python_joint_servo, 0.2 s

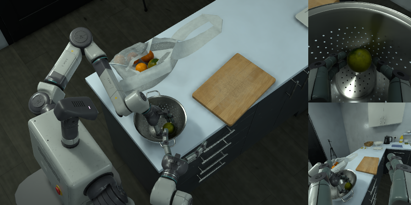R joints 33 41 42 141 -94 81 -81, 422 -269 374, 84 54 -7, 54 -84 -6, 126, tips 0 -75 146, 12 74 147, -12 74 147. L joints -66 147 74 133 60 -56 150, 497 -65 60, 36 -44 -82, -78 -63 -1, 62, tips 0 40 146, 12 -40 147, -12 -39 147. Torso joints 178. Camera -11 -750 1722, 28 43 -86, 80 -59 -4
right.servo_j([0.574, 0.716, 0.725, 2.467, -1.633, 1.418, -1.414])
right.gripper.move(0.126)
right.move_thumb(0.000, -0.075, 0.146)
right.move_index(0.012, 0.074, 0.147)
right.move_middle(-0.012, 0.074, 0.147)
left.servo_j([-1.151, 2.561, 1.297, 2.326, 1.044, -0.972, 2.623])
left.gripper.move(0.062)
left.move_thumb(0.000, 0.040, 0.146)
left.move_index(0.012, -0.040, 0.147)
left.move_middle(-0.012, -0.039, 0.147)
torso.move(0.178)

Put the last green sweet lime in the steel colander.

left.gripper.move(0.067)
left.move_thumb(0.000, 0.043, 0.146)
left.move_index(0.012, -0.041, 0.147)
left.move_middle(-0.012, -0.042, 0.147)
